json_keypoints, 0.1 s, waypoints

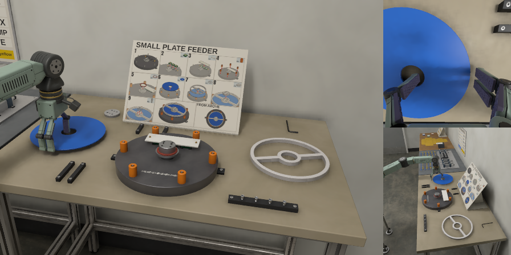R 875 109 22, 0 1 -100, -100 -1 0, 111. Base. Camera -36 -461 589, 88 14 -45, 18 -98 4
{"arm": {"points": [875.4, 107.8, 141.7, 940.7, 109.0, 21.5, 809.4, 108.0, 21.9]}, "base": [0.0, 0.0, 0.000]}

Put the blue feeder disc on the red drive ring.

{"arm": {"points": [874.7, 109.5, 142.7, 930.6, 109.1, 22.8, 819.3, 109.2, 22.6]}, "base": [-0.4, 0.0, 0.000]}
